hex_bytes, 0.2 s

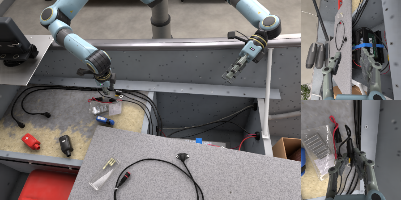R -270 748 570, -14 97 18, 15 -16 98, 10. L 223 642 512, -67 46 -59, 15 85 50, 48. Camera 792, -9 83 56, 99 11 0

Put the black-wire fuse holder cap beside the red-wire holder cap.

8058048FD7F280F7FAFFF80080080180080080088A
